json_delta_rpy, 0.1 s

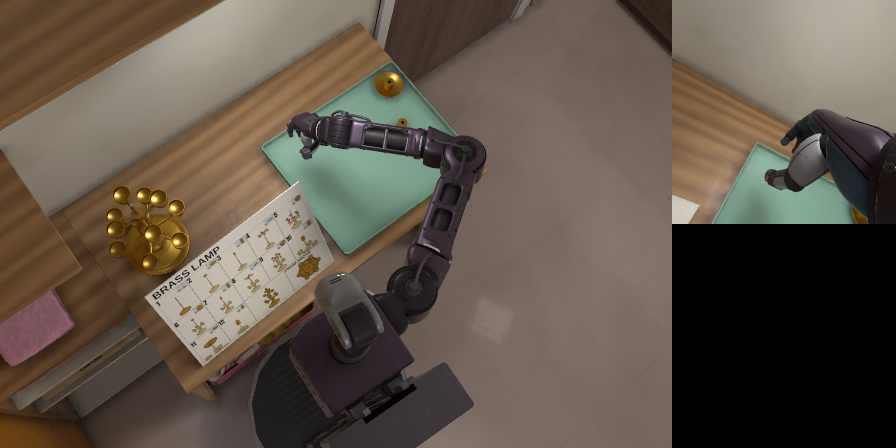R 541 -210 217, 0 22 -98, 100 0 0, 23, tips 13 14 104, 13 64 105, 5 37 63, -8 34 56, -18 33 50. Base. Camera -34 166 1688, 23 -22 -95, -55 -83 6

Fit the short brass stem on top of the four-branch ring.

{"arm": {"position": {"x": -2.1, "y": -21.1, "z": -7.9}, "rotation": {"roll": 1.1, "pitch": -0.4, "yaw": -3.6}}}
